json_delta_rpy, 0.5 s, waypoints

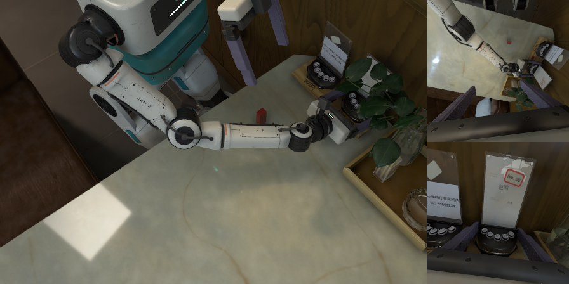R 594 210 41, 28 92 -27, 96 -30 0, 108. L 421 -48 387, 42 -8 -91, -6 99 -12, 128. Base. Camera 754 -599 1216, -33 34 -88, 80 60 -6

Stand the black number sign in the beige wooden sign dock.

{"right": {"position": {"x": 0.2, "y": 0.5, "z": -9.9}, "rotation": {"roll": -0.1, "pitch": 0.0, "yaw": 0.0}, "grip": 0.76}, "left": {"position": {"x": -0.2, "y": -0.1, "z": 0.1}}, "base": {"forward": 0.0, "left": -0.1, "turn_left": 0.0}}
